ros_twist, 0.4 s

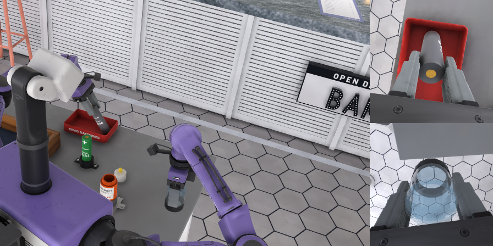R 395 -173 1039, 0 0 -100, 93 38 0, 56. L 662 404 932, 26 -40 -88, -95 -29 -14, 33. Base. Camera -431 -626 1955, 72 40 -57, 56 -82 13

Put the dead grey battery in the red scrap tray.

right_twist: {linear: {x: 0.000, y: 0.000, z: 0.000}, angular: {x: 0.00, y: 0.00, z: 0.00}}
right_gripper: {position: 0.046}
left_twist: {linear: {x: -0.018, y: 0.087, z: -0.074}, angular: {x: 0.26, y: 0.08, z: 0.04}}
left_gripper: {position: 0.023}
cmd_vel: {linear: {x: 0.000, y: 0.000}, angular: {z: 0.000}}
